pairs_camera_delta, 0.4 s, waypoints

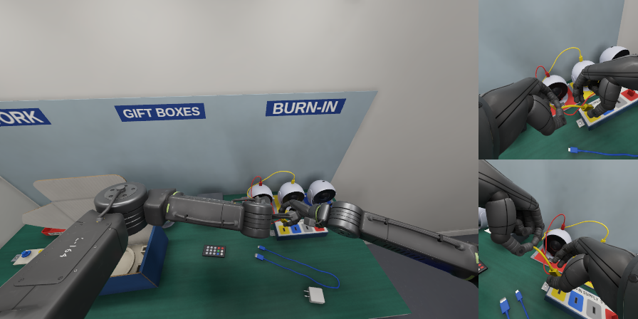R 156 207 557, -47 71 52, -15 -65 75, 24, tips 13 21 104, 20 58 105, 5 57 106, -9 34 55, -17 33 50. L 106 190 536, 37 70 61, 9 62 -78, 0, tips 14 -33 91, 16 -44 92, 6 -38 54, -9 -35 48, -18 -34 44. Base. Camera 1461, 0 -78 -63

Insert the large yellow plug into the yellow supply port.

R: position x=-2 y=+1 z=-2 rotation rx=-1.6 ry=+0.3 rz=-0.3 grip=-1 thumb thumb_x=+0 thumb_y=+0 thumb_z=+0 index index_x=+0 index_y=+0 index_z=+0 middle middle_x=+0 middle_y=+0 middle_z=+0 little little_x=+0 little_y=+0 little_z=+1 | L: position x=+1 y=-1 z=+0 grip=+1 thumb thumb_x=+1 thumb_y=-5 thumb_z=-3 index index_x=+1 index_y=+4 index_z=-1 ring ring_x=+0 ring_y=+0 ring_z=+0 little little_x=+0 little_y=+0 little_z=+1 | base forward=+0 left=-1 turn_left=+0.0
